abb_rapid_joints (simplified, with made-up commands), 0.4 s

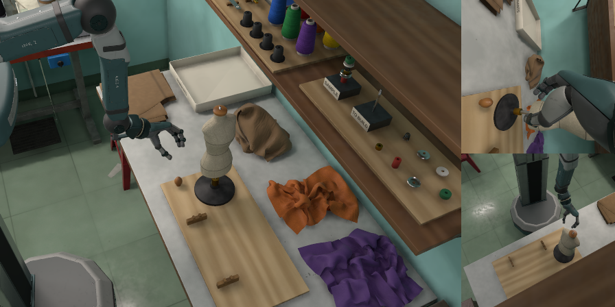R joints -8 71 114 -58 -47, 570 56 186, 46 -38 -80, 72 69 9, 46, tips 15 16 124, 24 77 125, 6 77 125. Torso joints 968. Camera 410 -994 1317, 22 65 -73, 97 -25 7
MoveAbsJ [-7.8,70.7,113.5,-58.2,-46.9], v10, fine, tool0;
g_MoveTo 45.9;
Set_thumb [15.0,16.4,124.5];
Set_index [23.7,77.3,125.4];
Set_middle [6.4,77.3,125.1];
Set_torso [967.7];

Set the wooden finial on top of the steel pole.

MoveAbsJ [-8.9,86.8,100.5,-62.8,-57.4], v300, fine, tool0;
Set_thumb [15.1,16.1,124.5];
Set_index [23.6,77.7,125.7];
Set_middle [6.3,76.9,125.1];
